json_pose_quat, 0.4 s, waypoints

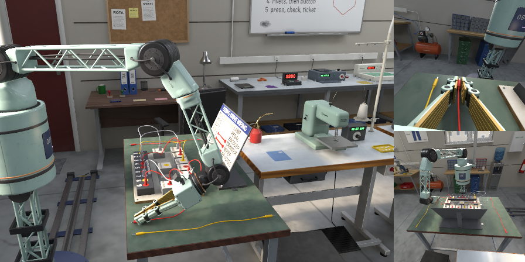R 511 -367 825, -87 5 -50, 5 100 0, 10. Base. Camera 489 -1459 1556, 20 92 -34, 98 -21 0
{"arm": {"position": [0.511, -0.367, 0.825], "rotation": [0.501, -0.022, -0.865, -0.013], "gripper": 0.010}, "base": [0.000, 0.000, 0.000]}

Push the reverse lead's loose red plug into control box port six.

{"arm": {"position": [0.515, -0.368, 0.903], "rotation": [0.426, 0.086, -0.901, -0.012], "gripper": 0.000}}
